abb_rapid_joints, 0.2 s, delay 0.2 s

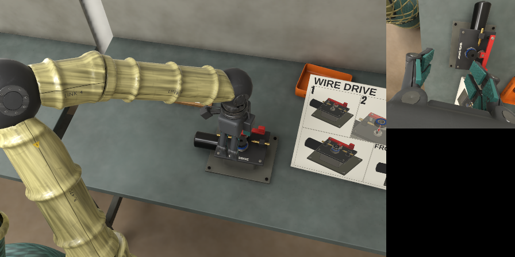R joints 156 -14 -56 126 34 -56 50, 438 -517 1062, 0 -1 -100, 84 -54 0, 73. Torso joints 530. Base. Camera -187 -439 2084, 56 2 -83, -10 -99 -10
MoveAbsJ [155.8,-14.1,-56.2,126.2,33.6,-55.9,49.8], vmax, fine, tool0;
g_MoveTo 73.3;
Set_torso [529.8];
Set_base [0.0,0.0,0.0];

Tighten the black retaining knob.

Stop;
